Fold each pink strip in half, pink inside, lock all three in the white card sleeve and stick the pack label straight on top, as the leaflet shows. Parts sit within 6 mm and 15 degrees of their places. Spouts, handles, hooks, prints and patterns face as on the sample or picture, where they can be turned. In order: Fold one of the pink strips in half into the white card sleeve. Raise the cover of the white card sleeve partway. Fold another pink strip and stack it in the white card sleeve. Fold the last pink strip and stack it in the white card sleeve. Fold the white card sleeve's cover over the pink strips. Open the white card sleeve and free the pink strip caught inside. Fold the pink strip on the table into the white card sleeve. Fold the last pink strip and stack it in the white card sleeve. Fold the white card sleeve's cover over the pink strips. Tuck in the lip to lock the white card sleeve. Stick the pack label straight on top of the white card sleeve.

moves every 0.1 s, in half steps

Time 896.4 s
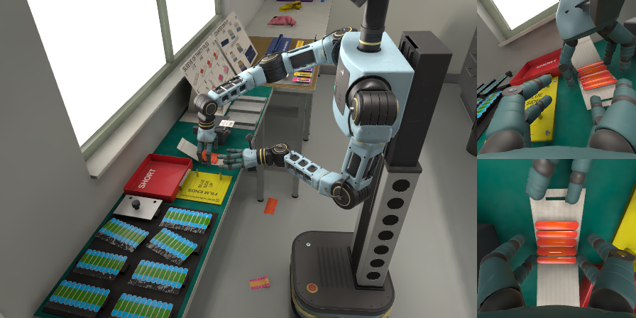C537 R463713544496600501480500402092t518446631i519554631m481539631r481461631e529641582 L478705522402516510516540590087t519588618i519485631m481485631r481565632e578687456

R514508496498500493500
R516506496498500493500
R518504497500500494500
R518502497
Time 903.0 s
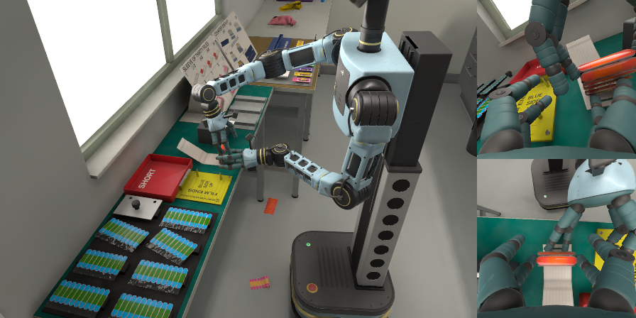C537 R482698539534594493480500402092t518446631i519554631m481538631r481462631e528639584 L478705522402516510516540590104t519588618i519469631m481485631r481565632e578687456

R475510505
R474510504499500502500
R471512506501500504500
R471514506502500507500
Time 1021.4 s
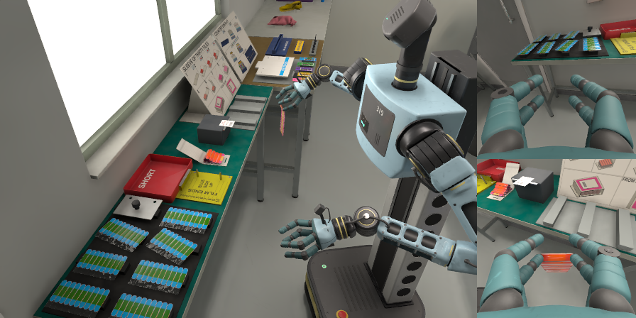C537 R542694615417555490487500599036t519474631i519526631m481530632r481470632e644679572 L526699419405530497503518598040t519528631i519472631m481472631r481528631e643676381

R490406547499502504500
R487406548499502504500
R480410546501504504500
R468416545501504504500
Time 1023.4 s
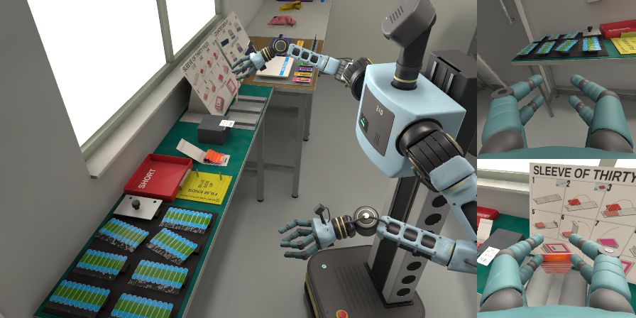C537 R492667635412547496496500600036t519474631i519526631m481530632r481470632e609660608 L525699420405530497503518598040t519528631i519472631m481472631r481528631e643675381

hold
hold
hold
hold
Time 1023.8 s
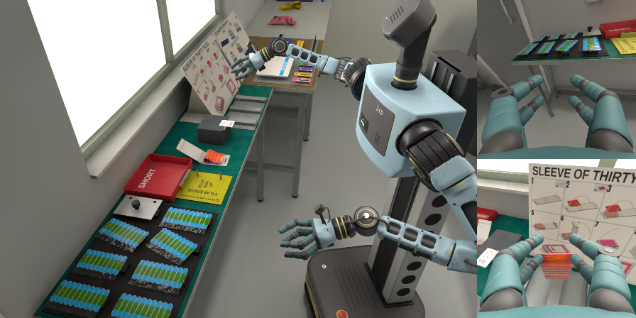C537 R492667635412547497496500600036t519474631i519526631m481530632r481470632e608660608 L526699420405530497503518598040t519528631i519472631m481472631r481528631e643675381

hold
R503498497
hold
hold
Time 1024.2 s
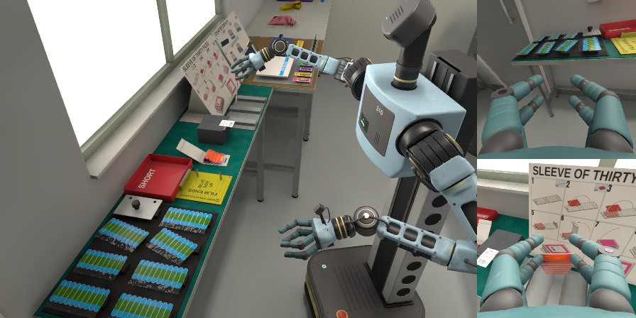C537 R492667635412547497496500600036t519474631i519526631m481530632r481470632e609660608 L525699420405530497503518598040t519528631i519472631m481472631r481528631e643675381

hold
hold
R488502498500504500500
R473506498500510500500
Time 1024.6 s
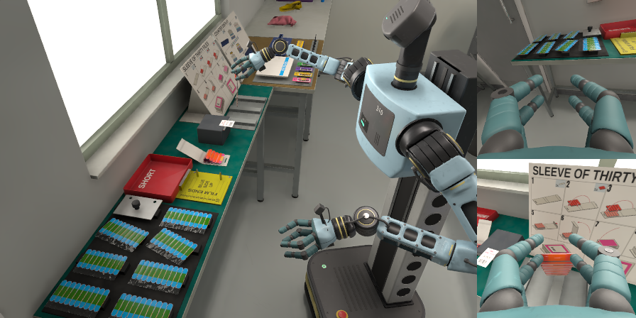C537 R491667635412547497497500600036t519474631i519526631m481530632r481470632e608660608 L526699420405530497503518598040t519528631i519472631m481472631r481528631e643675381

R460508500500514500500
R456510499499516502500
R460516500501514502500
R471520500501512502500
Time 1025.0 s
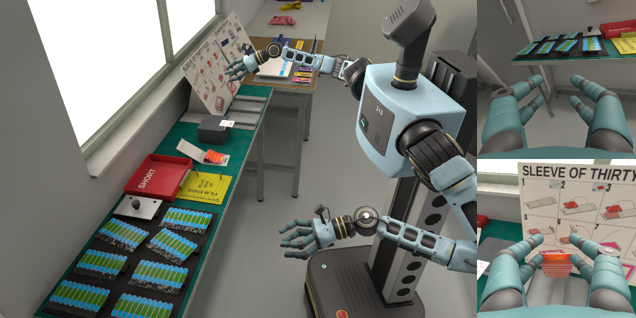C537 R484670635412547504505500600036t519474631i519526631m481530632r481470632e605657609 L525699420405530497503518598040t519528631i519472631m481472631r481528631e643675381

R490524499501508504500
R507526496500504506500
R524528497500502508500e528522490
R533526495501500509500
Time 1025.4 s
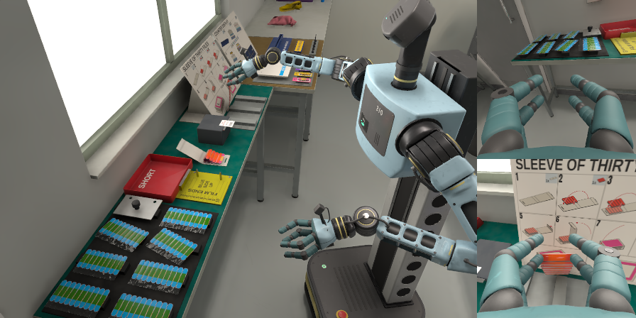C537 R484674635411544507508500600036t519474631i519526631m481530632r481470632e606659609 L525699420405530497503518598040t519528631i519472631m481472631r481528631e643675381

R539526495503500511500
R544528494502500513500
R547530496502500515500
R552532495501500517500
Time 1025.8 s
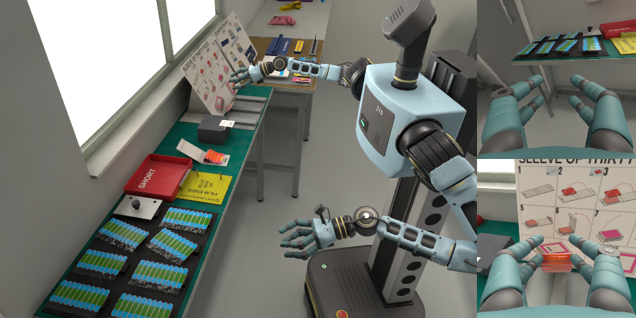C537 R490679635408538508508500600036t519474631i519526631m481530632r481470632e613665605 L525699419405530497503518598040t519528631i519472631m481472631r481528631e643675381

R552536495501500519500
R552538495501500519500
R552542495502498521500
R552544495502498521500
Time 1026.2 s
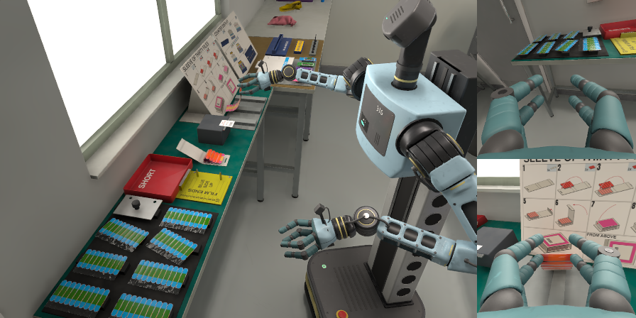C537 R499685634404527508508500600036t519474631i519526631m481530632r481470632e621674597 L526699419405530497503518598040t519528631i519472631m481472631r481528631e643675381

R550546494501500523500
R550546494501500523500
R548546494503500526500
R546546493503500526500
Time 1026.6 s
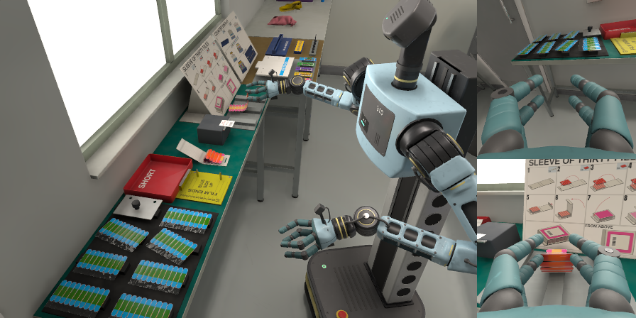C537 R507692634401514508508500600036t519474631i519526631m481530632r481470632e622687583 L526699419405530497503518598040t519528631i519472631m481472631r481528631e643675381

R544546494503500526500
R542544494503500524500
R539540495502500521500
R535536496502500520500
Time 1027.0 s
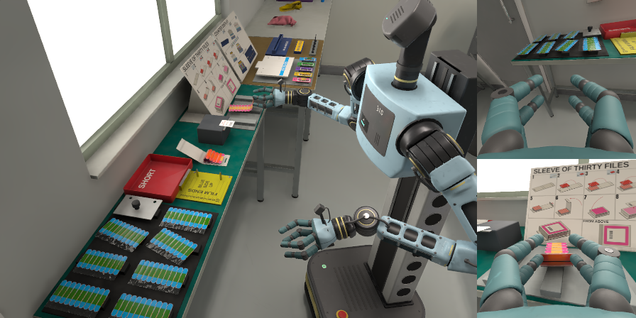C537 R515699633400500508508500600036t519474631i519526631m481530632r481470632e619695570 L526699419405530497503518598040t519528631i519472631m481472631r481528631e643675381

R528530496502500515500
R524526497500500513500
hold
R508508500501500504500
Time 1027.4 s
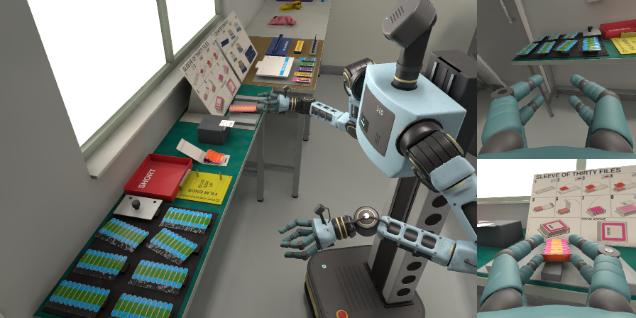C537 R519704633401492508508500600036t519474631i519526631m481530632r481470632e616698565 L526699419405530497503518598040t519528631i519472631m481472631r481528631e643675381

hold
hold
hold
hold
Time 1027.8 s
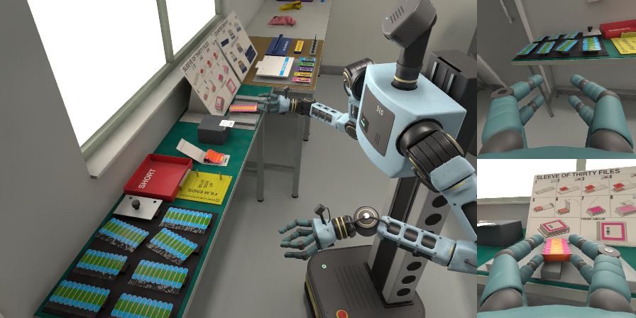C537 R519704633401491508508500600036t519474631i519526631m481530632r481470632e615698565 L526699419405530497503518598040t519528631i519472631m481472631r481528631e643675381

hold
hold
hold
R500498500
hold
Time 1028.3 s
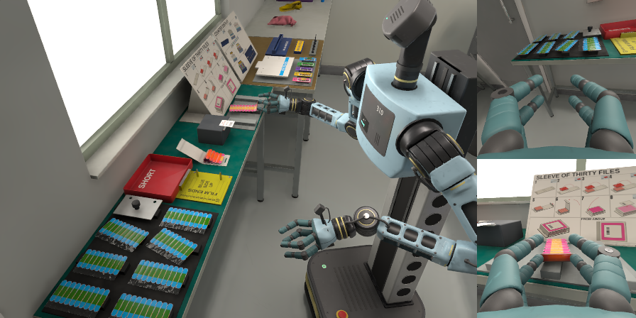C537 R519704633401491508508500600036t519474631i519526631m481530632r481470632e615698565 L526699419405530497503518598040t519528631i519472631m481472631r481528631e643675381

hold
R500500500
Rt500492500i500508500m500465486r500535486
Rt500480500i500520500m500476492r500523492
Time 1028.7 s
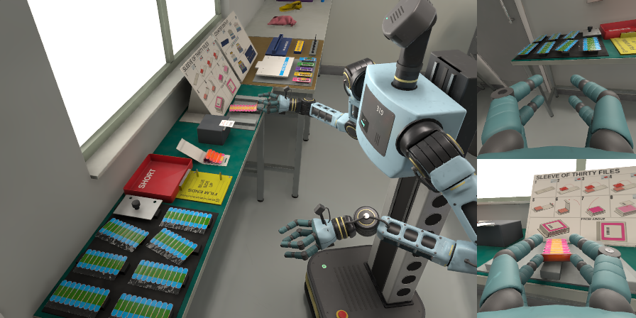C537 R519704633401491508508500600038t519473631i519527631m481530632r481470632e615698565 L526699419405530497503518598040t519528631i519472631m481472631r481528631e643675381

Rt500477500i500523500m500483496r500516496
Rm500487497r500513497
Rm500490498r500509498
Rm500494499r500505499
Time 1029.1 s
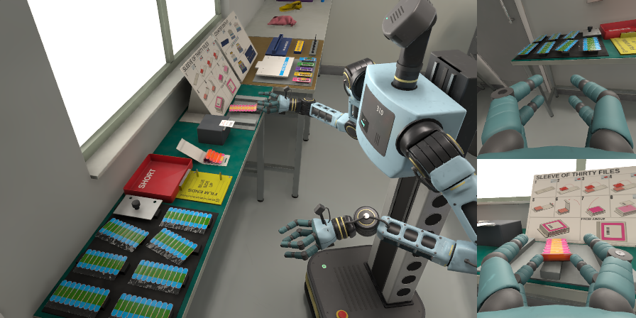C537 R519704633401491508508500600082t519450631i519548631m481530632r481470631e615698565 L526699419405530497503518598040t519528631i519472631m481472631r481528631e643675381

Rm500498499r500501500
Rm500502500r500498500
Ri500501500m500506500r500494500
Rm500511500r500490500
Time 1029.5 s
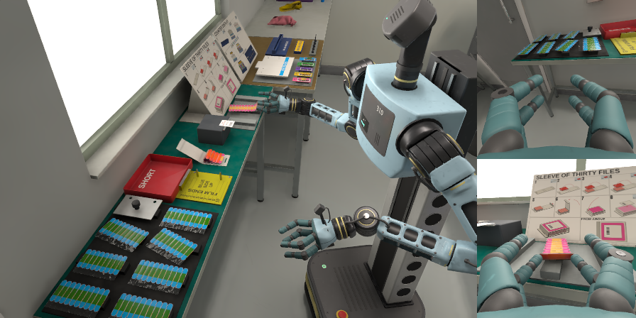C537 R519704633401491508508500600083t519450631i519549631m481532632r481467632e615698565 L526699419405530497503518598040t519528631i519472631m481472631r481528631e643675381

Rm500516500r500484500
Rm500515500r500485500
hold
Rm500506499r500493499
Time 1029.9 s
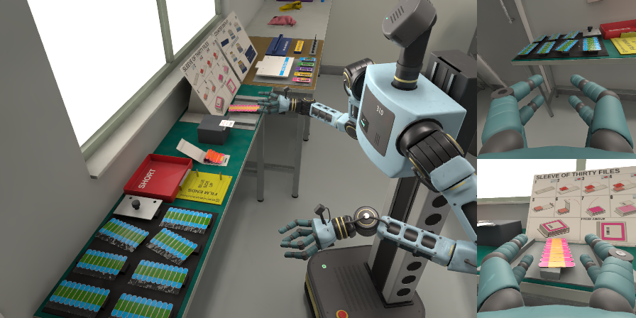C537 R519704633401491508508500600084t519450631i519550631m481547632r481453632e615698565 L526699419405530497503518598040t519528631i519472631m481472631r481528631e643675381

hold
hold
R500486500500500487500m500501500
R498476501497500474500e550474536
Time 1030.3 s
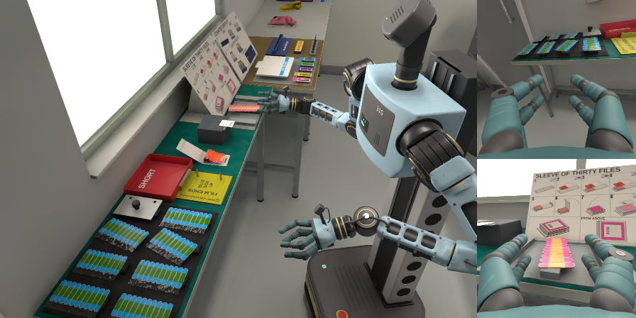C537 R519703633400494508508500600084t519450631i519550631m481550631r481450631e616698566 L525699419405530497503518598040t519528631i519472631m481472631r481528631e643675381

R494464500497500463500e569456556
R491462501497500461500e572438574
R485462500498500460500e563422588
R479464500498500460500
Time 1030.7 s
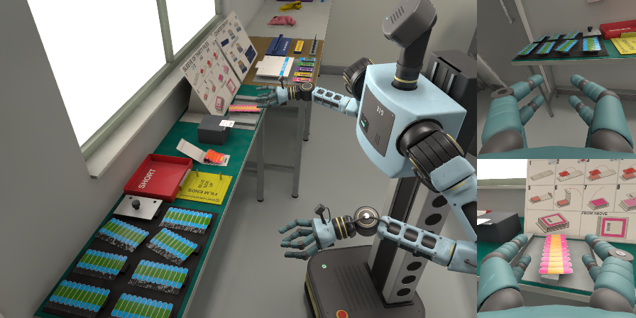C537 R517699633401514508508500600084t519450631i519550631m481550631r481450631e627689577 L526699419405530497503518598040t519528631i519472631m481472631r481528631e643676381

R473468498496500457500
R467472498496498457500e508400598
R465474498496498457500e485418583
R465474500496500459500e465442567
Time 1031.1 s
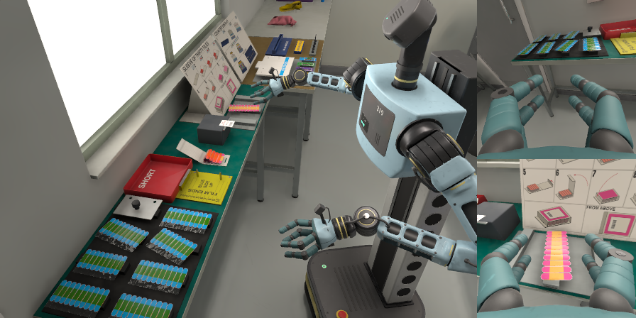C537 R512694633409541506507500600084t519450631i519550631m481550631r481450631e630673593 L526699419405530497503518598040t519528631i519472631m481472631r481528631e643676381

R468478501497502461500e457460552
R472480502498502466500e456468541
R482486503
R491492501499502489500
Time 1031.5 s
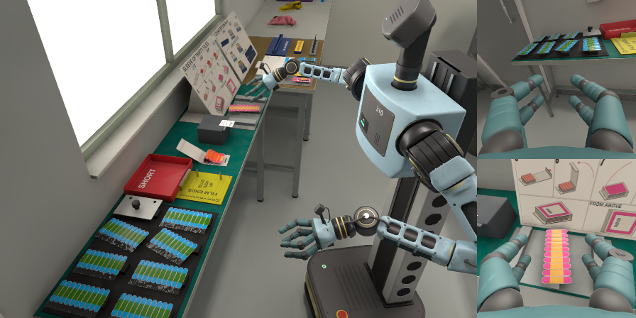C537 R508692634417556506508500600084t519450631i519550631m481550631r481450631e624667601 L526699419405530497503518598040t519528631i519472631m481472631r481528631e643676381

hold
hold
hold
hold
R494510498
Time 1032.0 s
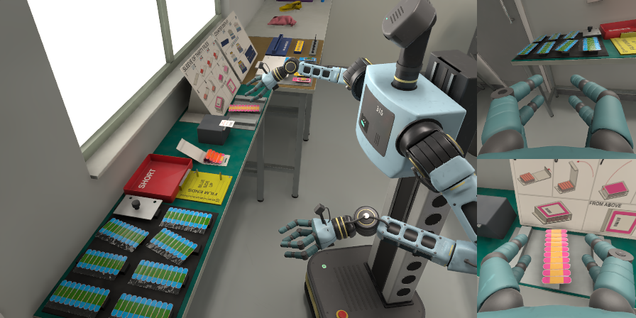C537 R507692634418557507508500600084t519450631i519550631m481550631r481450631e623666601 L526699419405530497503518598040t519528631i519472631m481472631r481528631e643676381

R485522500
R473542500
R466558502
R466562500
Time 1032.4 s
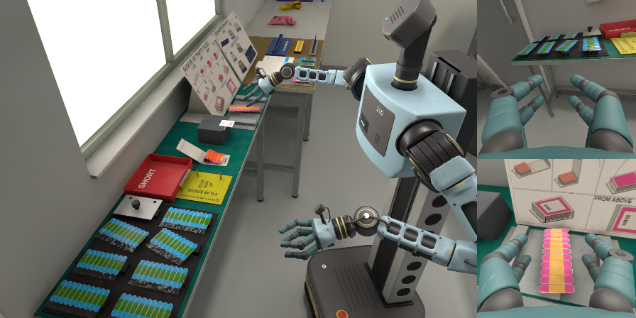C537 R504698634418557507508500600084t519450631i519550631m481550631r481450631e620667602 L526699419405530497503518598040t519528631i519472631m481472631r481528631e643676381

R475560501
R484548499e482502505
R492534500e489500503
R496520499
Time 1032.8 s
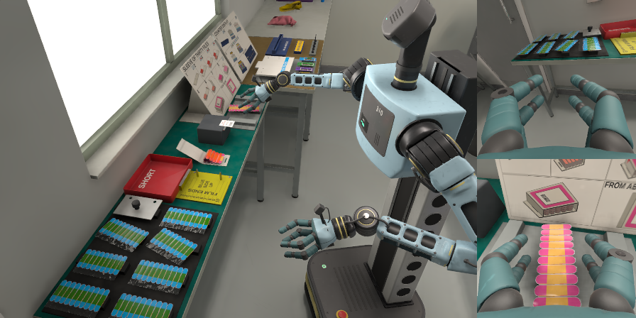C537 R500707634418557507508500600084t519450631i519550631m481550631r481450631e616668603 L526699420405530497503518598040t519528631i519472631m481472631r481528631e642676381

hold
hold
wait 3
Rt500496500i500503500m500494501r500506501
hold
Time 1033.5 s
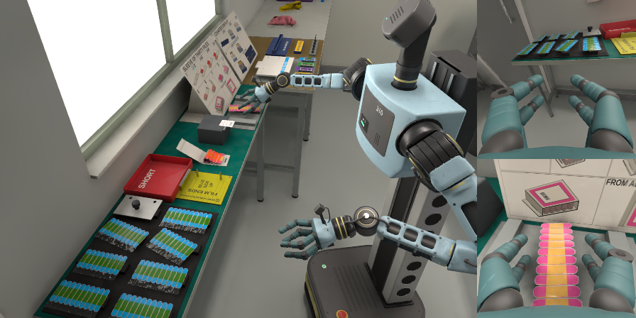C537 R500708634418557507508500600085t519449631i519550631m481549631r481450631e615668603 L526699419405530497503518598040t519528631i519472631m481472631r481528631e643676381

Rt500496500i500503500
Ri500503500m500494501r500506501
Rm500494500r500506500
Rm500494500r500506500
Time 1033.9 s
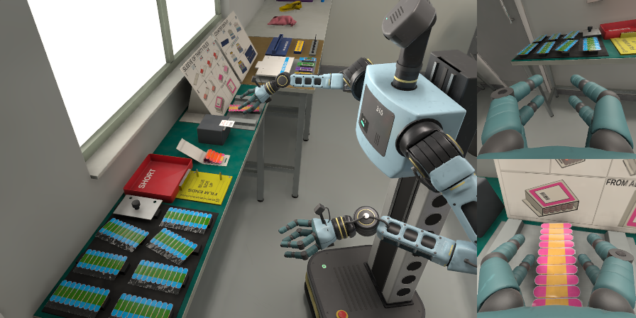C537 R500708634418557507508500600091t519446631i519553631m481543632r481456632e615668603 L526699419405530497503518598040t519528631i519472631m481472631r481528631e643676381

Rm500494500r500506500
Rm500494500r500506500
Rm500494500r500506500
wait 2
R499484498503502503500
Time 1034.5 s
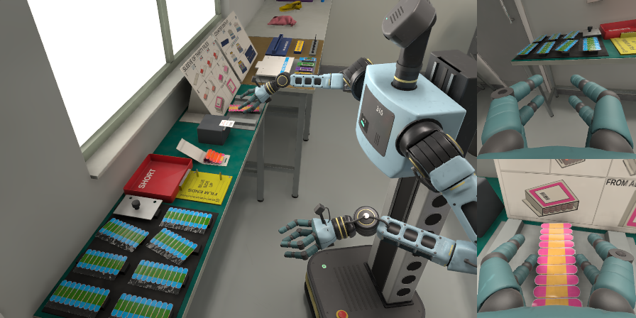C537 R500708634418557507508500600092t519446631i519554631m481539632r481461632e615668603 L526699419405530497503518598040t519528631i519472631m481472631r481528631e643676381

R497466497508506509500
R493442496516510515500
R492422493523514522500
R491410489525516527500
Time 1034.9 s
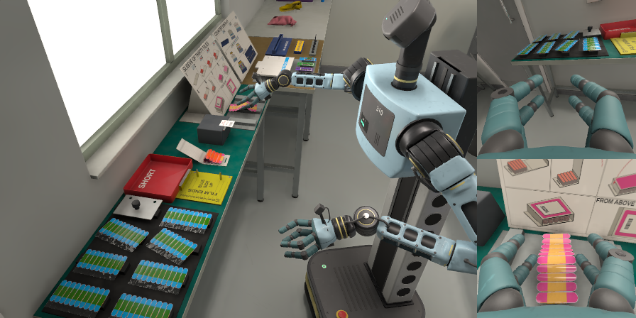C537 R498700634415551515513493599092t519446631i519554631m481539632r481461632e618669601 L526699420405530497503518598040t519528631i519472631m481472631r481528631e643676381

R493408483527518529500
R492418466529518530500
R490432445529518530500
R488446423529518530500
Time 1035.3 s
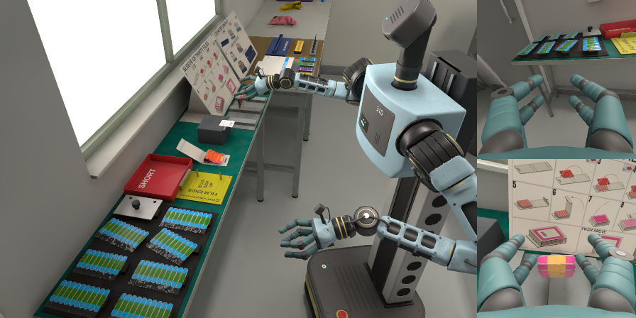C537 R497686630411533530525481595092t519446631i519554631m481539632r481461632e619680593 L526699420405530497503518598040t519528631i519472631m481472631r481528631e642676381

R486456410529518530500
R485462405527518529500
R484468407525516527500
R487474425521512521500e467552390
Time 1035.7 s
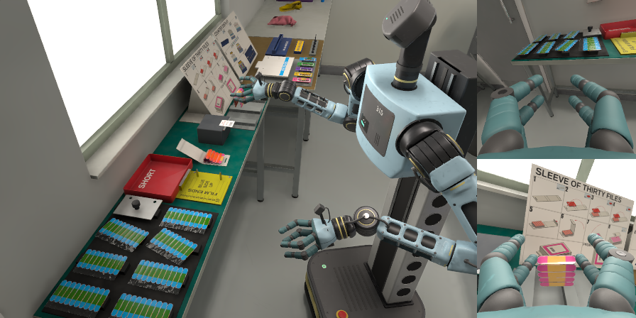C537 R494679615411513543539472588092t519446631i519554631m481539632r481461632e613697571 L526699419405530497502518598040t519528631i519472631m481472631r481528631e642676381

R491482447514508515500e478530420
R496490472508504509500e488514457
Re494506479
hold
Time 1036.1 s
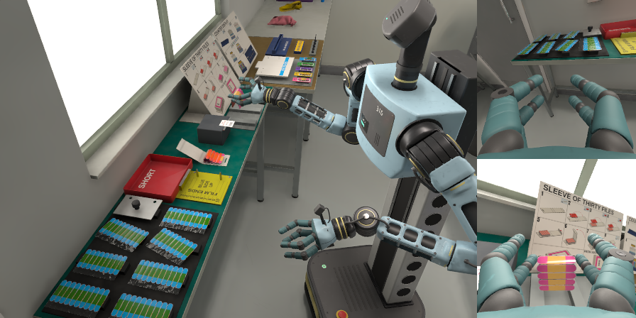C537 R493677608412504547544469584092t519446631i519554631m481539632r481461632e610701561 L525699419405530497503517598040t519528631i519472631m481472631r481528631e643676381

hold
hold
hold
R502498501539498481500
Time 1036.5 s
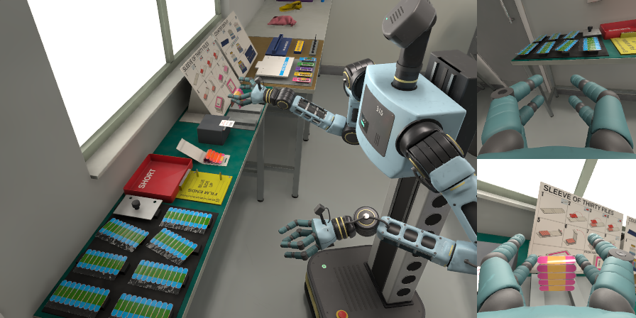C537 R493677608412504547544469585092t519446631i519554631m481539632r481461632e610701561 L526699419405530497503517598040t519528631i519472631m481472631r481528631e643676381

R502498501579498459500e523478561
R502498501609496443500
R502498501620496436500
R502498501620494434500
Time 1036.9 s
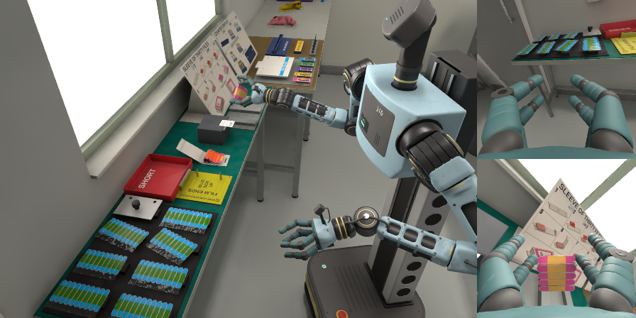C537 R493677608412503547527421556092t519446631i519554631m481539632r481461632e614696572 L526699419405530497503517598040t519528631i519472631m481472631r481528631e643676381

R500498500620494434500e521434603
R500498500620494436500e515424603
R501498498614496443500
R500494494585500469500e502464542
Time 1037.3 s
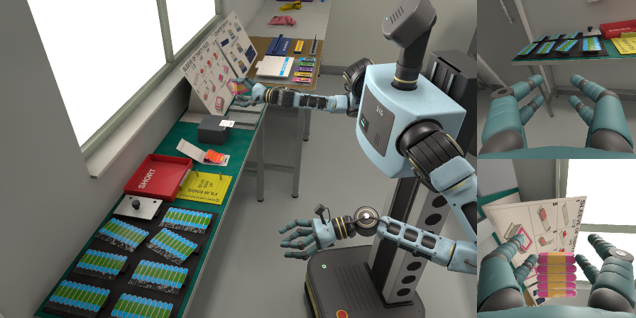C537 R493677608412503547491401490092t519446631i519554631m481539632r481461632e617685588 L526699419405530497503518598040t519528631i519472631m481472631r481528631e643676381

R497490489549500502500
R495488484525500528500
R493486481511498539500e486574402
R492488477502496542500e480572394
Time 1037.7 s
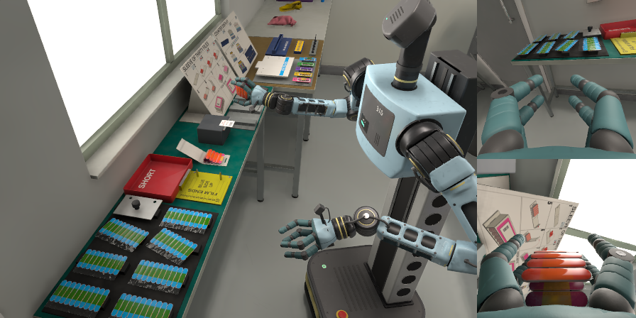C537 R492675607412489547495405468092t519446631i519554631m481539632r481461632e616690582 L526699419405530497503518598040t519528631i519472631m481472631r481528631e642676381

R493488475494494542500e475556403
R495490475488492538500
R496492480481490534500
R500494487457482539500
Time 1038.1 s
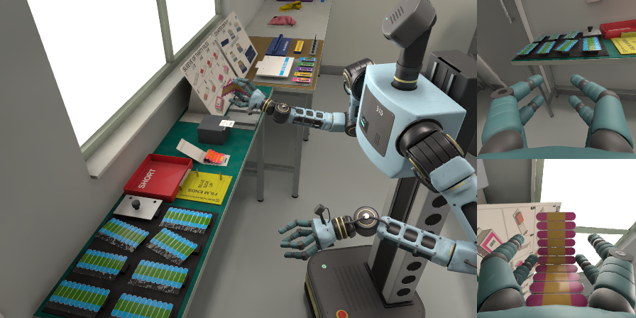C537 R491672603416469545521406473092t519446631i519554631m481539632r481461632e613698569 L525699419405530497503517598040t519528631i519472631m481472631r481528631e643676381

R500496494429470547500
R502496499408462554500
R501498498403460552500
R496498484422470535500
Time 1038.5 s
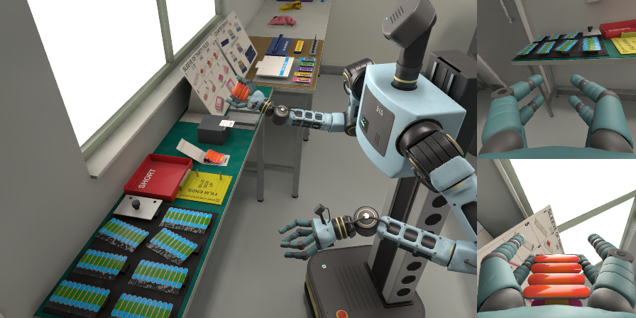C537 R491672602417466544547414522092t519446631i519554631m481539632r481461632e612697570 L525699419405530497503518598040t519528631i519472631m481472631r481528631e643676381

R492496464445482517500
R486494437458492500500
R480490414461494490500e478516462
R476492401458492485500e470510481
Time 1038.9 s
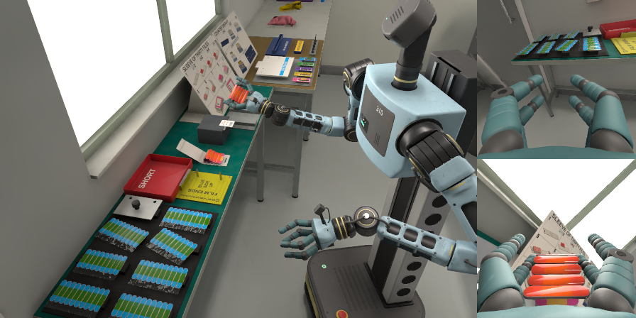C537 R489671596416473547550427547092t519446631i519554631m481539632r481461632e610700563 L526699419405530497503518598040t519528631i519472631m481472631r481528631e643676381

R473494396457490485500e462508488
R473496396455490484500e453510482
R473496398455490484500e444510470
R473496398455490484500e439510459
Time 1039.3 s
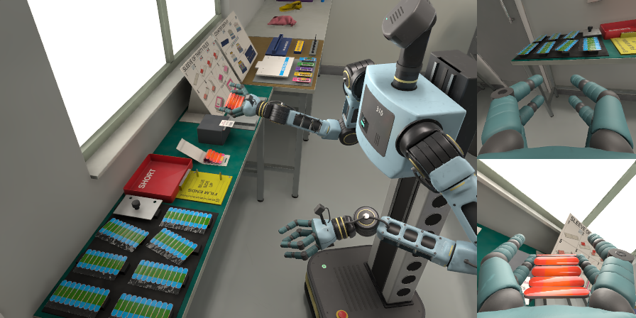C537 R484671577412495547540440569092t519446631i519554631m481539632r481461632e603702560 L525699419405530497503518598040t519528631i519472631m481472631r481528631e642676381

R473496398455490484500e436508449
R475496398455492484500e433504440
R474496400455492484500
R476506407455492484500
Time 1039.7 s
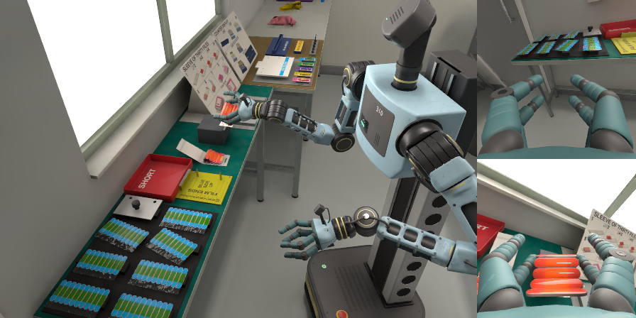C537 R479671559410514542532457584092t519446631i519554631m481539632r481461632e592703550 L525699419405530497502517598040t519528631i519472631m481472631r481528631e642676381

R478522416455490484500
R481548433455490484500
R484568449454492486500e497498463
R487584460454492486500e508500475
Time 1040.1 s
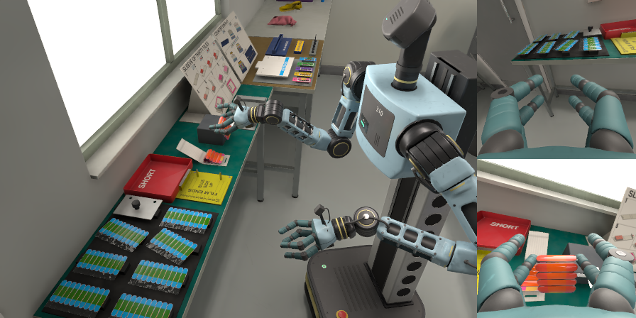C537 R475676548410530533526475593092t519446631i519554631m481539632r481461632e587702541 L525700419405530497503517598040t519528631i519472631m481472631r481528631e643676381

R489588467456492487500e512500483
R493576475464494487500
R495556484474496490500
R499532491
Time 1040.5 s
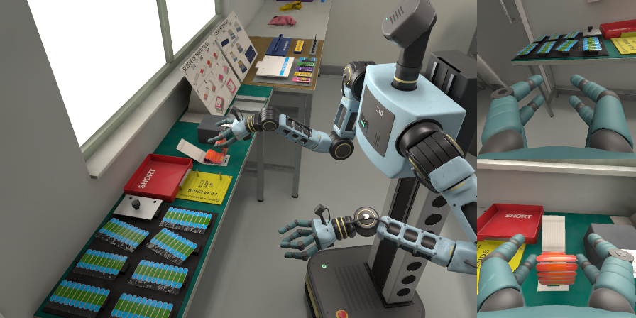C537 R473690542412543521521496598092t519446631i519554631m481539632r481461632e589702538 L525699419405530497503517598040t519528631i519472631m481472631r481528631e643676381

R501514496492498498500
R502504501
hold
hold
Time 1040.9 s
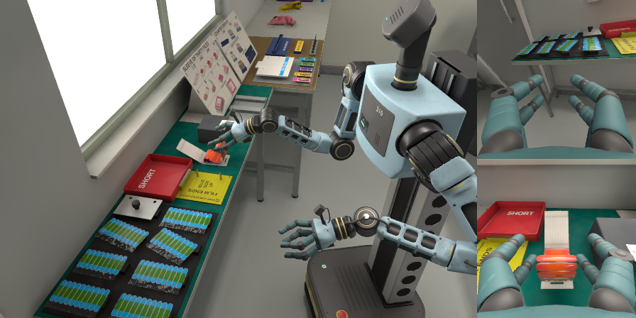C537 R473693541413546518520500598092t519446631i519554631m481539632r481461632e589702538 L525699419405530497503517598040t519528631i519472631m481472631r481528631e643676381

hold
hold
hold
hold
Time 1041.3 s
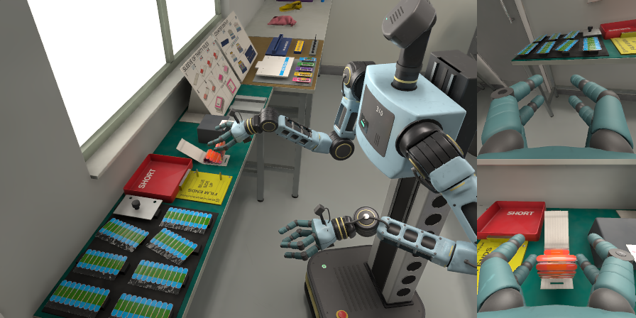C537 R473693541413546518520500598092t519446631i519554631m481539632r481461632e589702538 L525700419405530497503517598040t519528631i519472631m481472631r481528631e643676381

R503498503
hold
hold
hold
R489508503501500498500
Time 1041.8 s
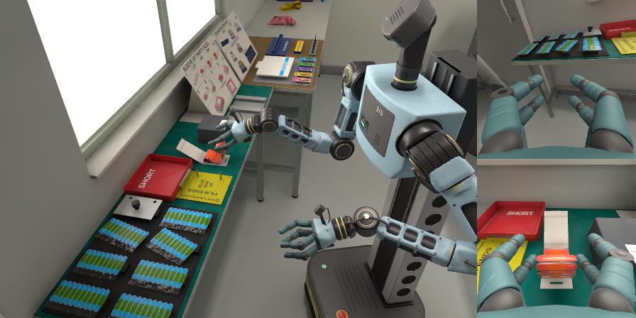C537 R473693541413546518520500598092t519446631i519554631m481539632r481461632e589702538 L525699419405530497503517598040t519528631i519472631m481472631r481528631e643676381

R478516504499500496500
R464526508499500491500
R460532509497500489500
R457536510498500487500
